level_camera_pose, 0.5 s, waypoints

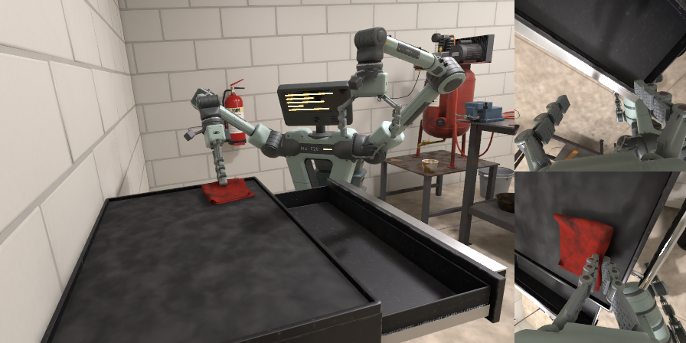R -128 300 974, 13 91 -39, -29 41 86, 8. L 282 181 883, 0 100 0, -87 0 49, 116. Camera 1291, -2 28 96, 100 7 0
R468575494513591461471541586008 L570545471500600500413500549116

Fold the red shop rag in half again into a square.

R468575494513591461471541587031
